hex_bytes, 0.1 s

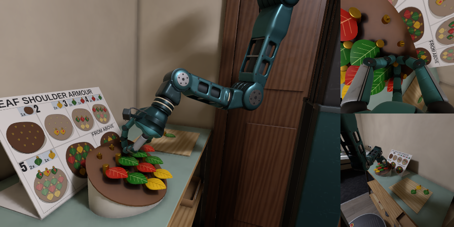R -116 234 574, -62 75 22, -7 -34 94, 7, tips 0 -13 151, 6 3 151, -14 8 151. Base. Camera 356, 1 22 98, 100 -5 0

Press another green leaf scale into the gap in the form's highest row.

8338117CA800800800FFF800800800800800800800800800800800800
